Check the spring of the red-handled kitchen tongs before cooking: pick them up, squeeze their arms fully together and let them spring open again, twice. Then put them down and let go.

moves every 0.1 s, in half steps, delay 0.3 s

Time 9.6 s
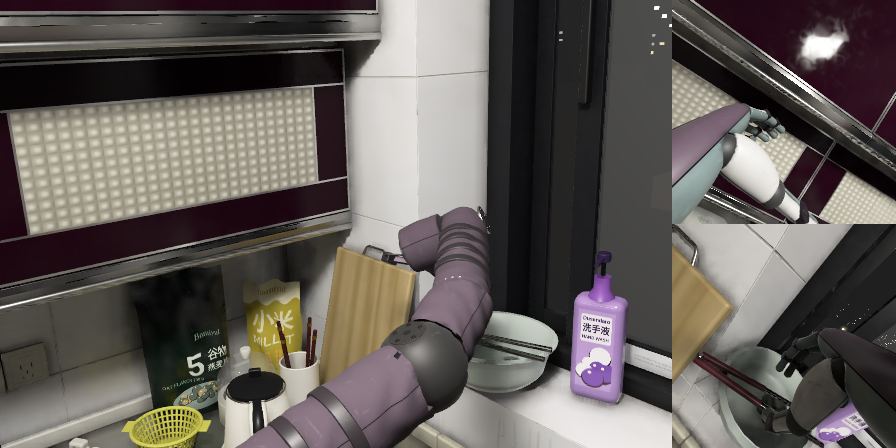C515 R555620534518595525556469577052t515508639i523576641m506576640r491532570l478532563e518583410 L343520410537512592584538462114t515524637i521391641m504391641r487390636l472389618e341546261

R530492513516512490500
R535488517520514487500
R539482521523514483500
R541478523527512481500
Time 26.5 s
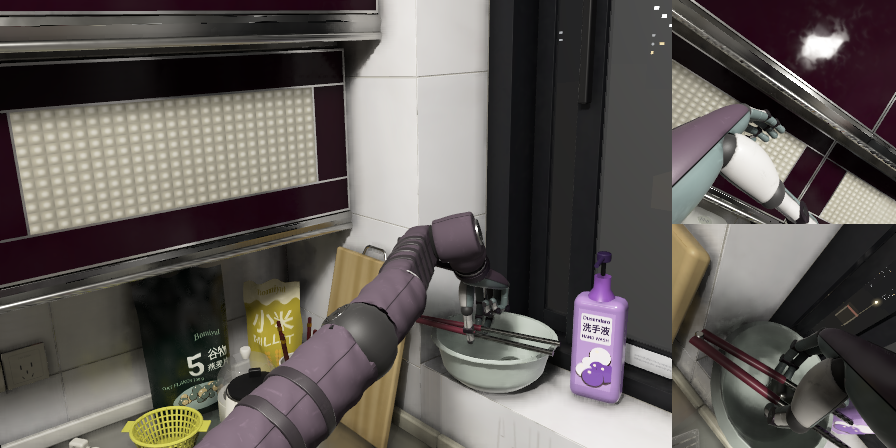C515 R562633537502600501559498581039t515515640i524569641m506569640r491532569l478532562e502587433 L343520410537512592584538461114t515524637i521391641m504391641r487390636l472389618e341546262

R500506498
R500512498m501499501
R500518498t501502499
R498516498
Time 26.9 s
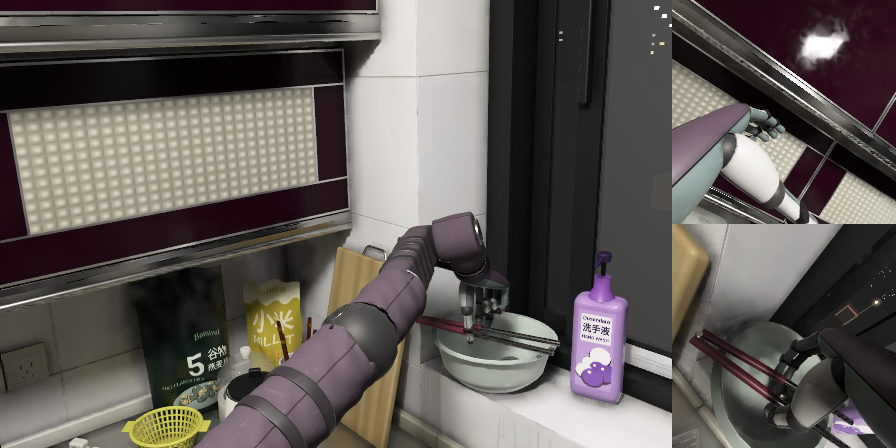C515 R562633537502600501559498581038t515515640i524569641m506569640r491532570l478532562e502587433 L343520410537512592584538461114t515524637i521391641m504391641r487390636l472389618e341546262

R498510496i499499500m500499499
hold
hold
Rt500501500
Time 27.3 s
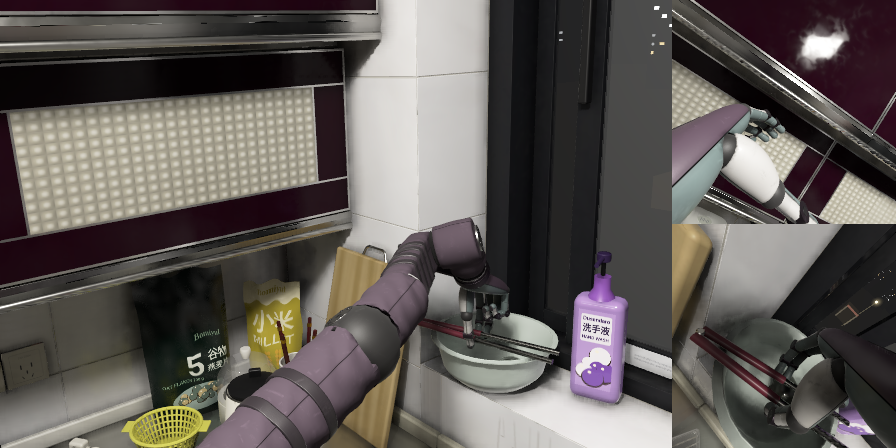C515 R562636537502600501559498581038t515516639i524569641m507568641r491532570l478532562e503587432 L343520410537512592584538461114t515524637i521391641m504391641r487390636l472389618e341546262

hold
Ri501499499
Rt499492500i501508499m499508499
Rt499491500i501509499m499509499
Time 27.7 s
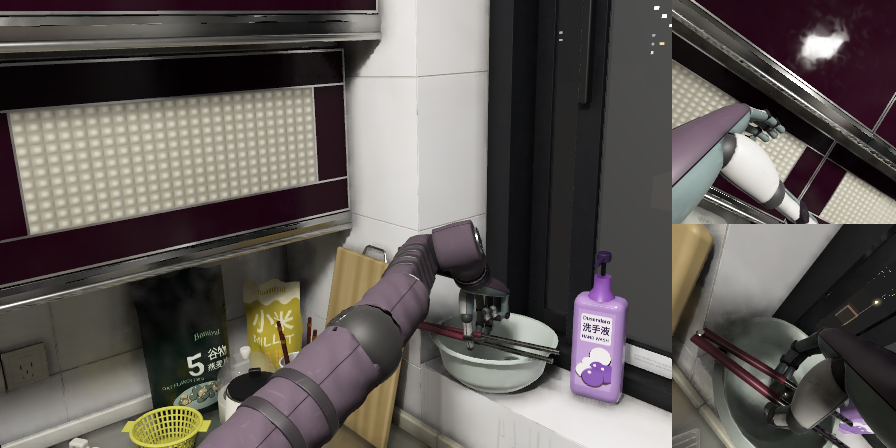C515 R562636537502600501559498581038t515515639i523569641m507568641r491532570l478532562e503587432 L343520410537512592584538461114t515524637i521391641m504391641r487390636l472389618e341546262

Rt500492500i500508500
R498498498t500498500i500501500m500502500
Rt500501500i500499501
Rm501499501
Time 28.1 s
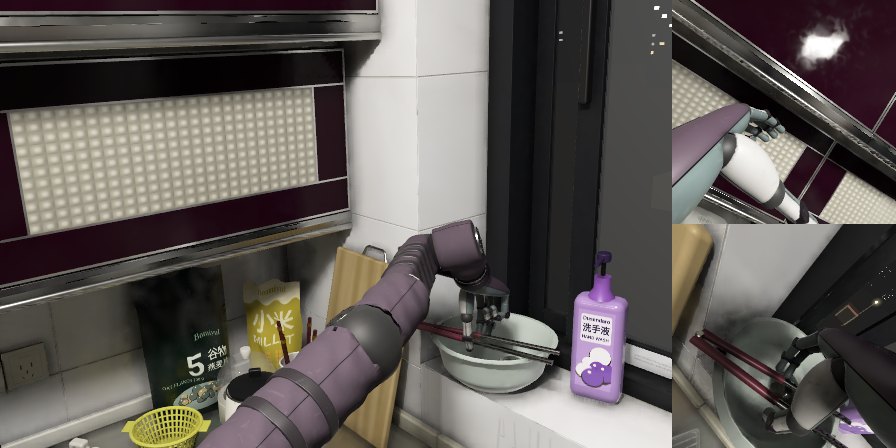C515 R562636537502600501559498581055t515507639i524577640m506577640r491532570l478532562e503587432 L343520410537512592584538462114t515524637i521391641m504391641r487390636l472389618e341546262

hold
hold
hold
R498474498506500496500
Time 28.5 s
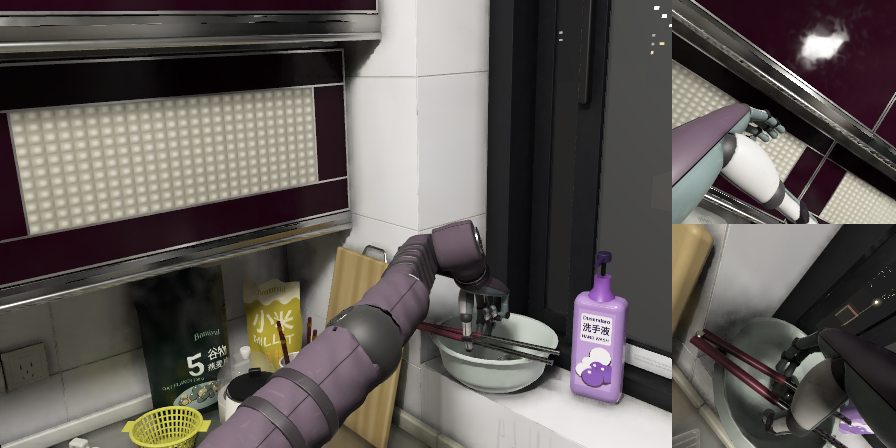C515 R562636537502600501559498581053t515508639i524576641m507576641r491532570l478532562e503587432 L343520410537512592584538461114t515524637i521391641m504391641r487390636l472389618e341546262

R496450494510500494500
R487422482516500490500
R477414467518500487500
R464414449520500485500
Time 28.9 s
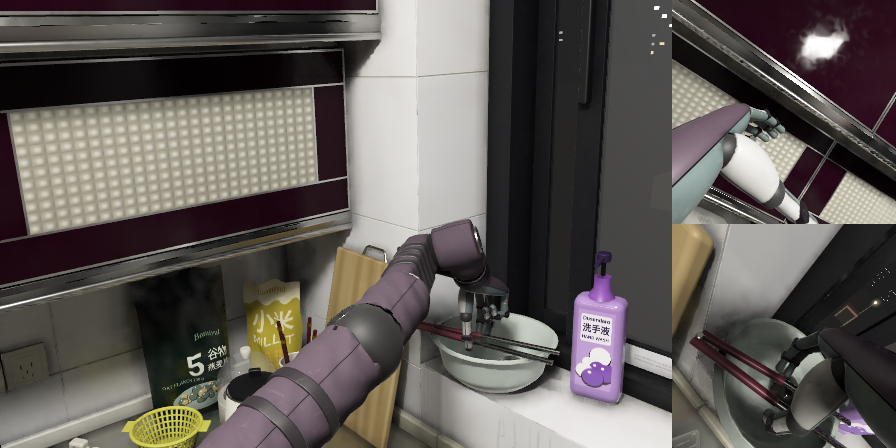C515 R562633537503600504559495581053t515508639i524576641m507576641r491532570l478532562e504584430 L343520410537512592584538461114t515524637i521391641m504391641r487390636l472389618e341546262

R456426437520500485500
R454442437518500487500e463384411
R458460447514500492500
R471478467
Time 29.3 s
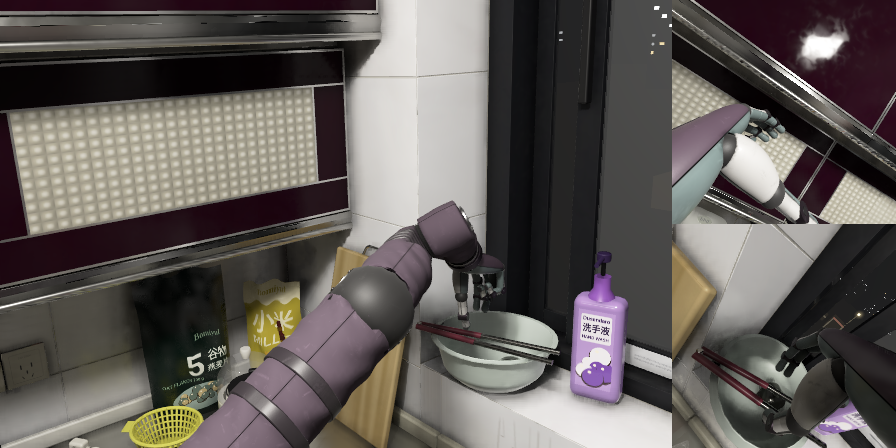C515 R559619531512598515558481579053t515508639i524576641m507576641r491532570l478532562e504564414 L343520410537512592584538461114t515524637i521391641m504391641r487390636l472389618e341546262

hold
hold
hold
hold
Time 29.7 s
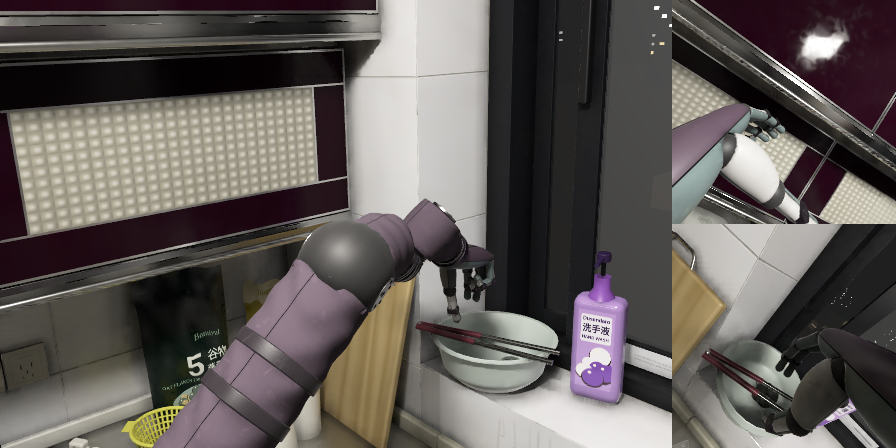C515 R554614525516597521557474578053t515508639i524576641m507576641r491532570l478532562e498552406 L343520410537512592584538461114t515524637i521391641m504391641r487390636l472389618e341546262

hold
hold
hold
hold
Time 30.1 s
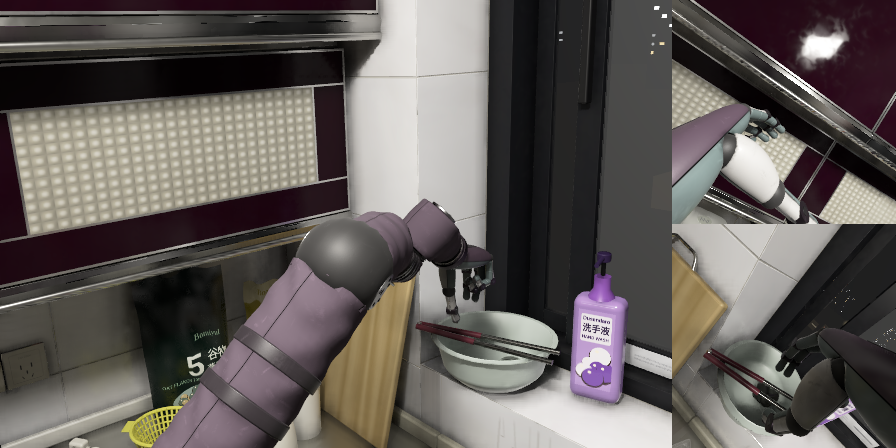C515 R554614525515597521557474578053t515508639i524576641m507576641r491532570l478532562e498552406 L343520410537512592584538461114t515524637i521391641m504391641r487390636l472389618e341546262

hold
hold
hold
hold
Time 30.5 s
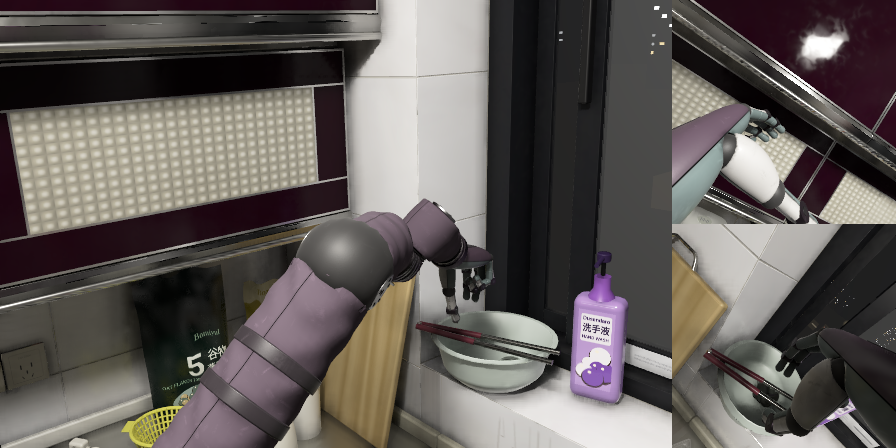C515 R554614525515597520557474578053t515508639i524576641m507576641r491532570l478532562e498552406 L343520410537512592584538461114t515524637i521391641m504391641r487390636l472389618e341546262

hold
hold
hold
hold
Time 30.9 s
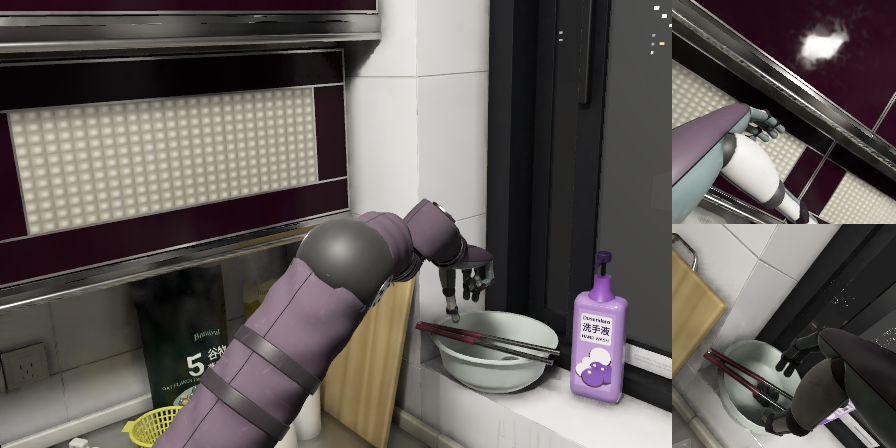C515 R554614525515597520557474578053t515508639i524576641m507576641r491532570l478532562e498552406 L343520410537512592584538461114t515524637i521391641m504391641r487390636l472389618e341546262

done
